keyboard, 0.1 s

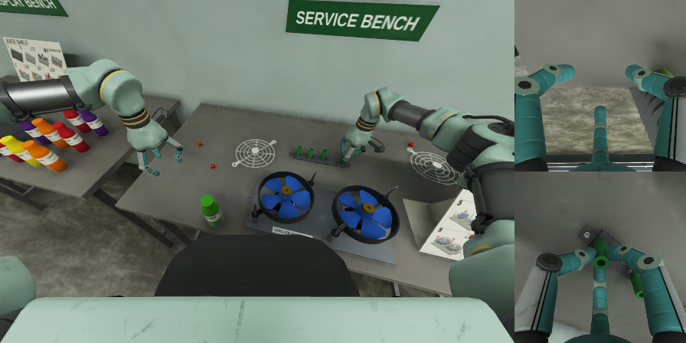R 376 526 496, 0 100 0, -100 0 7, 13, tips 0 -14 146, 14 8 146, -12 7 146. L -295 409 360, 0 100 0, 97 0 26, 70, tips 0 43 146, 37 -21 146, -37 -21 147. Base. Head 0 52. Camera 584, 0 79 62, 100 0 0

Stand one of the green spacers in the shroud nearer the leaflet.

R> d2 r15 s6 q1 x13
